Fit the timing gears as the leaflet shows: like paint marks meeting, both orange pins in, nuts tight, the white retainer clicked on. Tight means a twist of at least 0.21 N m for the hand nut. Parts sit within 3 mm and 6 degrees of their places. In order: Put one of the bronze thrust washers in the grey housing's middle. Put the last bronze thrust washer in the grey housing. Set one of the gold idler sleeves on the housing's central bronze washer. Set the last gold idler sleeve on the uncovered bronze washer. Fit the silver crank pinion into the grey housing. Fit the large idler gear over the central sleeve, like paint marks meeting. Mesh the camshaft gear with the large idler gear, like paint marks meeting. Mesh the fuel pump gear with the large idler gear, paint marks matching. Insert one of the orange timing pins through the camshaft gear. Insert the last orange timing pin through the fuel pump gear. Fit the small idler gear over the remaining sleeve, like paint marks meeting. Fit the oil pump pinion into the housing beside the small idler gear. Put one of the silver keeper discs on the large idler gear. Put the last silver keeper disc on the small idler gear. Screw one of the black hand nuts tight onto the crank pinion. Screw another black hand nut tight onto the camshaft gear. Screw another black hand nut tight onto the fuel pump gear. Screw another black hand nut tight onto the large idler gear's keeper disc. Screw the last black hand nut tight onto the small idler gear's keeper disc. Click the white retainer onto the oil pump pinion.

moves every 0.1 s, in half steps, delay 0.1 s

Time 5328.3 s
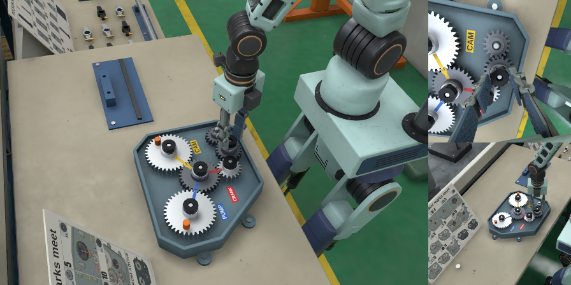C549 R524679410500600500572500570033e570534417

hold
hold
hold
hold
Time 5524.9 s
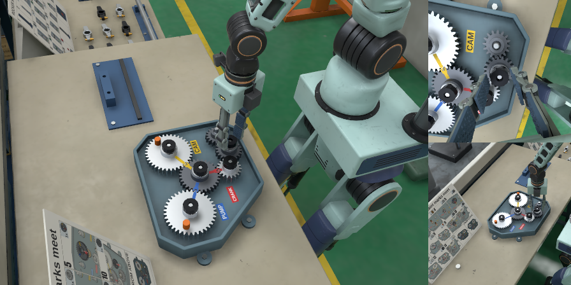C549 R524679410500600500572500570041e570534417

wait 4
R500500500500500500478
hold
hold
hold
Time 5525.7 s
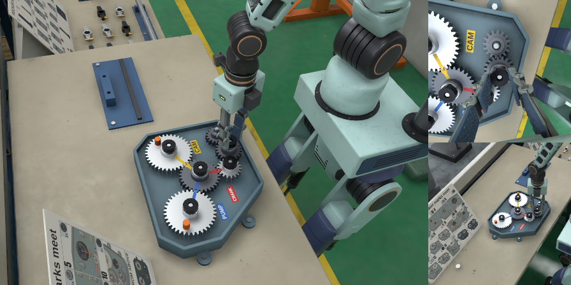C549 R524679410500600500572500570032e570534417

hold
hold
hold
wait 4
R500500500500500500515
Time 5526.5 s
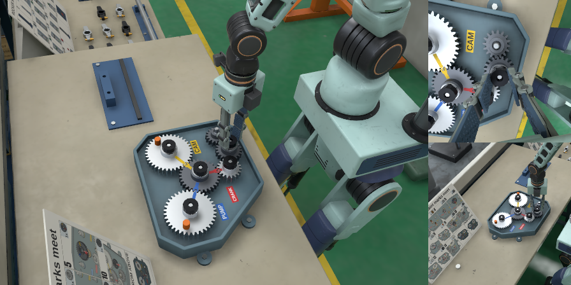C549 R524679410500600500572500570031e570534417

R500500500500500500509
hold
hold
hold
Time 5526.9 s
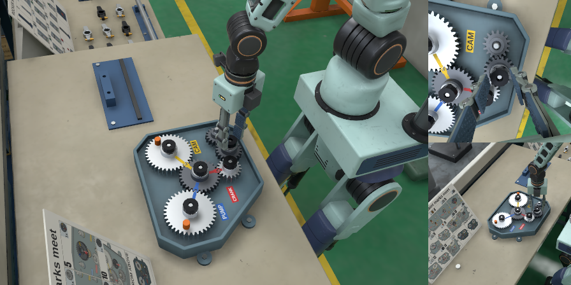C549 R524679410500600500572500570041e570534417

hold
hold
hold
R500500500500500500478
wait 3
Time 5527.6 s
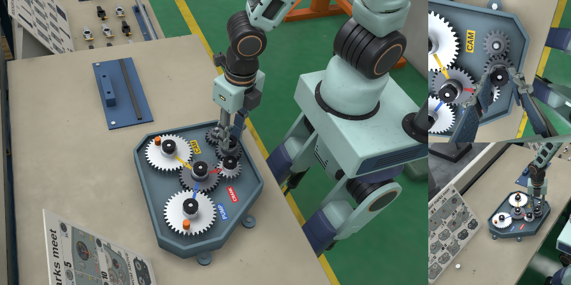C549 R524679410500600500572500570032e570534417

hold
hold
hold
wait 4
R500500500500500500514
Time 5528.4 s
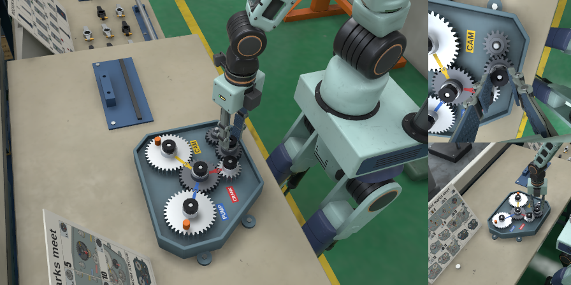C549 R524679410500600500572500570031e570534417

R500500500500500500509
hold
hold
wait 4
R500500500500500500478
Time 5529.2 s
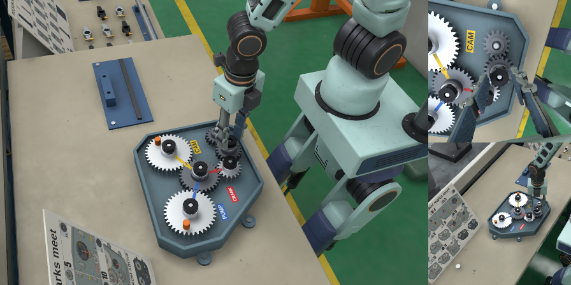C549 R524679410500600500572500570041e570534417

hold
hold
hold
hold
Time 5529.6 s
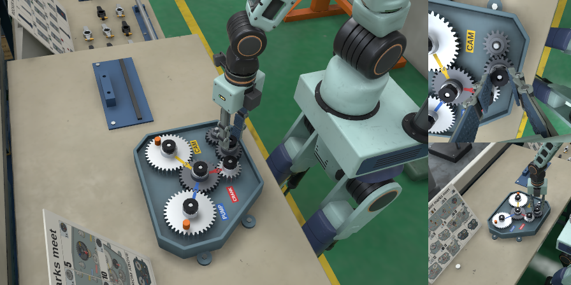C549 R524679410500600500572500570032e570534417

hold
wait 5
R500500500500500500515
R500500500500500500509
hold
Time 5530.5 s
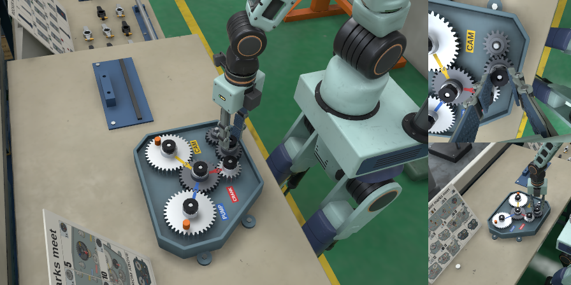C549 R524679410500600500572500570033e570534417

hold
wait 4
R500500500500500500478
hold
hold
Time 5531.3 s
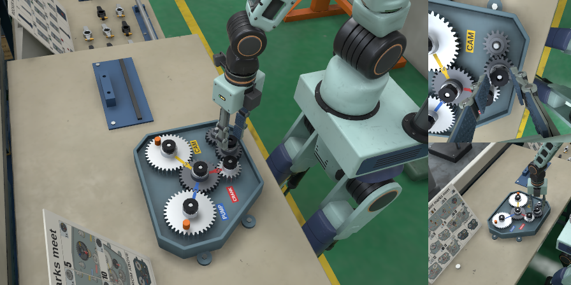C549 R524679410500600500572500570038e570534417

hold
hold
hold
hold
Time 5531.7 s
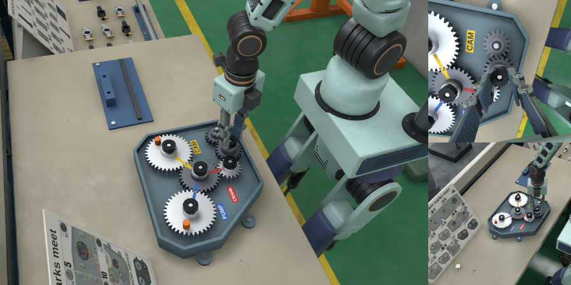C549 R524679410500600500572500570031e570534417

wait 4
R500500500500500500514
R500500500500500500509
hold
hold
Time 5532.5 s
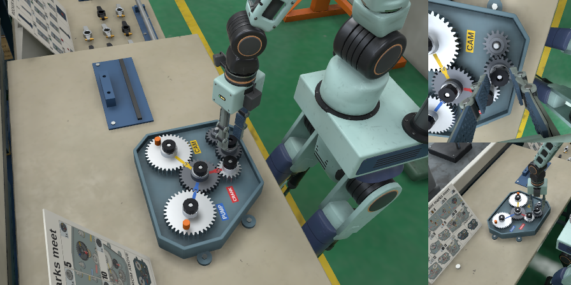C549 R524679410500600500572500570041e570534417

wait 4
R500500500500500500478
hold
hold
hold
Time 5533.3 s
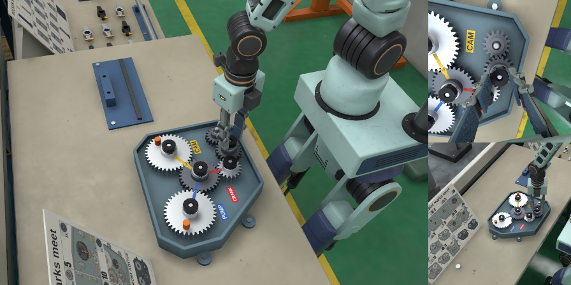C549 R524679410500600500572500570032e570534417

hold
hold
hold
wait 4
R500500500500500500515
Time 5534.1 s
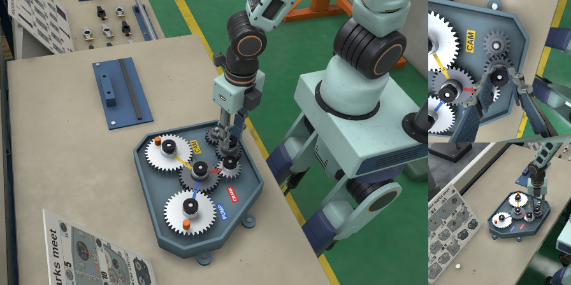C549 R524679410500600500572500570031e570534417

R500500500500500500509
hold
hold
hold
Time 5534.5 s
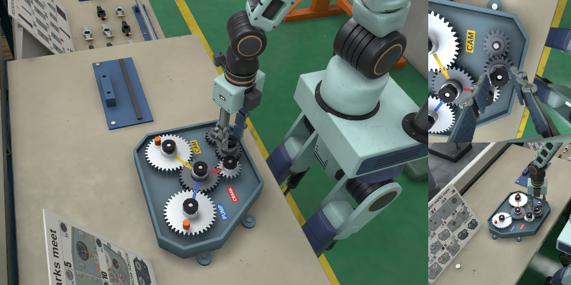C549 R524679410500600500572500570041e570534417

hold
hold
hold
R500500500500500500478
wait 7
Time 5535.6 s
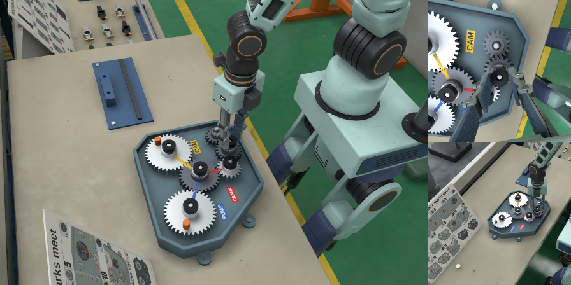C549 R524679410500600500572500570032e570534417

hold
hold
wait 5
R500500500500500500515
R500500500500500500509
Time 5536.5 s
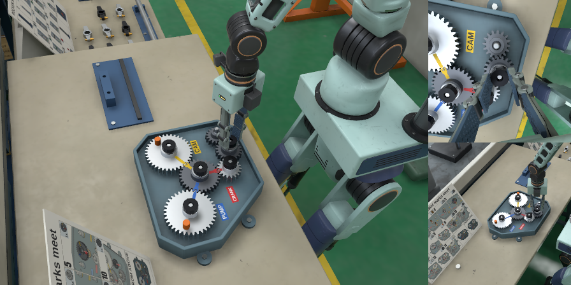C549 R524679410500600500572500570031e570534417

hold
hold
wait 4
R500500500500500500478
hold
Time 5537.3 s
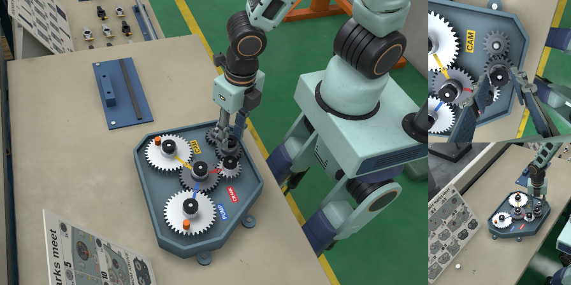C549 R524679410500600500572500570041e570534417

hold
hold
hold
hold
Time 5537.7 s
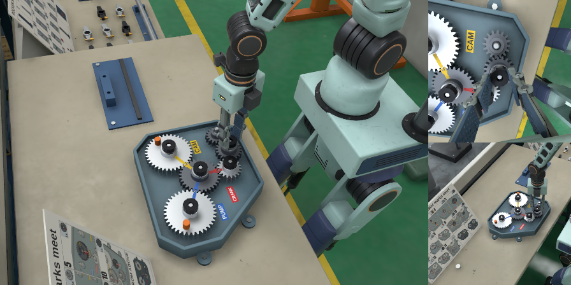C549 R524679410500600500572500570032e570534417

hold
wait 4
R500500500500500500515
R500500500500500500509
hold
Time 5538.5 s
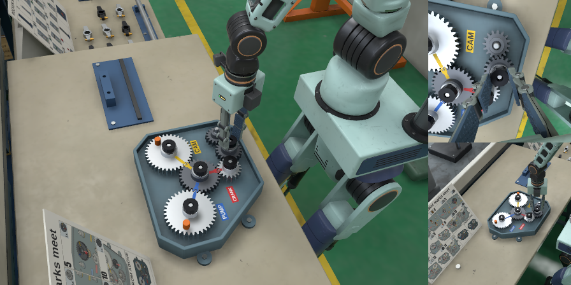C549 R524679410500600500572500570036e570534417

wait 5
R500500500500500500478
hold
hold
hold
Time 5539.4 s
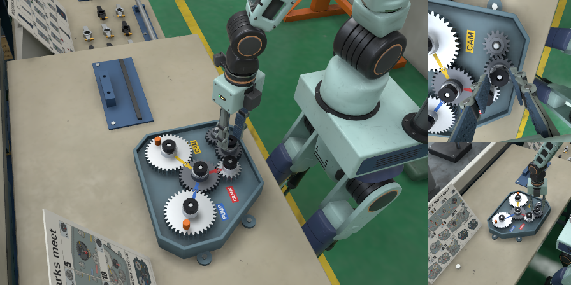C549 R524679410500600500572500570035e570534417

hold
hold
hold
hold
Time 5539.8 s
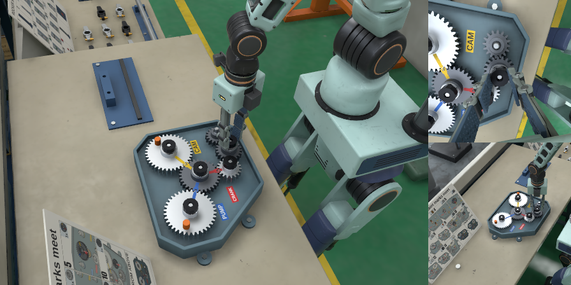C549 R524679410500600500572500570031e570534417

hold
hold
hold
R500500500500500500514
R500500500500500500509
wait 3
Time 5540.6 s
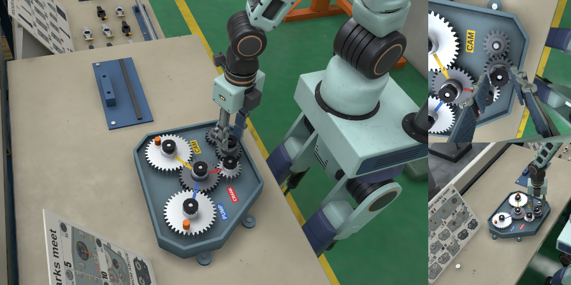C549 R524679410500600500572500570041e570534417

hold
hold
hold
R500500500500500500478
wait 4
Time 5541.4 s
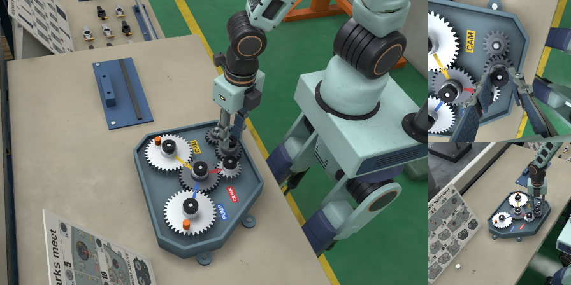C549 R524679410500600500572500570032e570534417

hold
hold
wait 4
R500500500500500500514
R500500500500500500509
